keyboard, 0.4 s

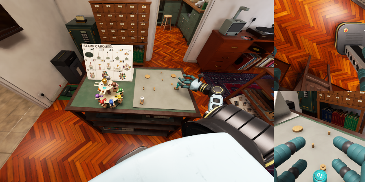R 341 492 490, -58 25 77, 80 0 60, 36, tips 19 -26 131, 19 26 131, -19 26 131, -19 -26 131. L -509 223 -54, 0 100 -1, 90 0 43, 112, tips 19 66 131, 19 -66 131, -19 -66 131, -19 66 131. Base. Head -26 52. Camera 621, 0 79 61, 100 0 0

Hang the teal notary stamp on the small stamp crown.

R> f31 w1 e1
